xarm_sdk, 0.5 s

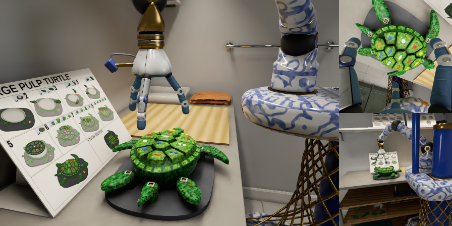R 461 381 989, 0 -1 -100, -1 -100 1, 142, tips 0 -83 147, 71 41 146, -71 41 146. Base. Camera 301 887 1149, 22 -93 -29, -97 -23 -1
arm.set_servo_cartesian([460.7, 380.7, 988.8, 179.6, 0.1, -0.8])
arm.set_gripper_position(850)
arm.move_thumb(0.0, -82.5, 146.5)
arm.move_index(70.6, 40.8, 146.3)
arm.move_middle(-71.1, 41.3, 146.5)
base.move(0.0, 0.0, 0.0)

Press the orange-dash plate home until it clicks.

arm.set_servo_cartesian([466.1, 366.7, 995.8, 179.4, 0.0, -0.8])
arm.move_thumb(0.0, -82.1, 146.8)
arm.move_index(70.8, 40.9, 146.1)
arm.move_middle(-70.9, 41.3, 146.4)
